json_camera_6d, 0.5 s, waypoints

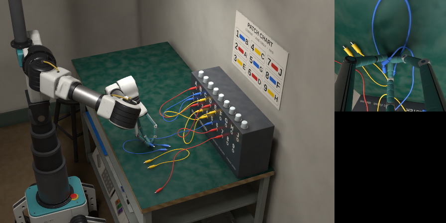R -82 145 2277, 32 89 34, 48 -46 75, 5, tips 0 -14 198, 3 5 197, -6 5 198. Base. Camera 1489, 0 -81 -59
{"arm": {"position": [-0.082, 0.145, 2.277], "rotation": [-0.817, 0.077, 0.571, 0.480, -0.456, 0.749], "gripper": 0.005, "thumb": [0.000, -0.014, 0.198], "index": [0.003, 0.005, 0.197], "middle": [-0.006, 0.005, 0.198]}, "base": [0.000, 0.000, 0.000]}

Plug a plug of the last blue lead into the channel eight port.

{"arm": {"position": [-0.105, 0.150, 2.273], "rotation": [-0.486, -0.131, 0.864, 0.863, -0.229, 0.451], "gripper": 0.000, "thumb": [0.000, -0.002, 0.194], "index": [-0.007, -0.004, 0.192], "middle": [0.008, -0.005, 0.191]}, "base": [0.000, 0.000, 0.000]}
